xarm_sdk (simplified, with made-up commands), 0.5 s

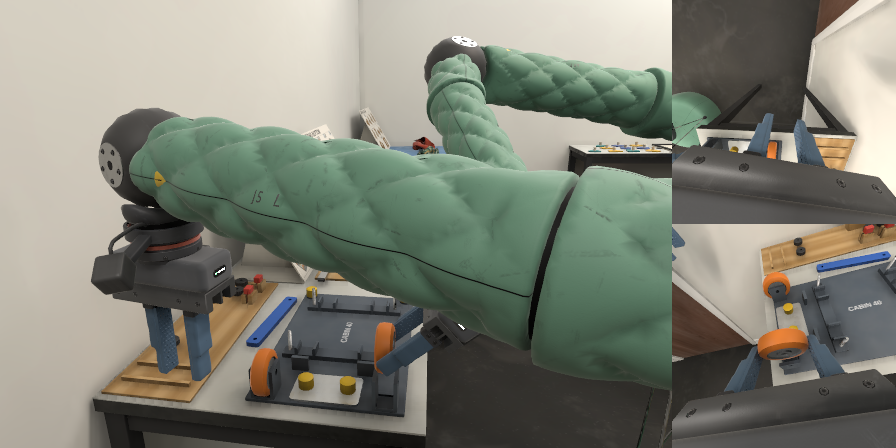R 686 334 891, 74 0 -67, 0 -100 0, 63. L 884 487 952, 0 0 -100, 98 -17 0, 31. Base. Camera 645 860 1218, 19 -94 -29, -98 -19 -3
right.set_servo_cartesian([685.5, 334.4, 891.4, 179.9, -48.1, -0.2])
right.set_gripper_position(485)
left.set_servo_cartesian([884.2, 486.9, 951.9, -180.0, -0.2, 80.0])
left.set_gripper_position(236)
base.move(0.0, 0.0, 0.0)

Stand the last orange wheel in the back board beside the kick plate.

right.set_servo_cartesian([685.0, 333.8, 883.8, 179.8, -48.1, -0.1])
right.set_gripper_position(408)
left.set_servo_cartesian([884.0, 486.8, 952.0, -179.9, -0.2, 80.0])
base.move(0.1, 0.0, 0.0)
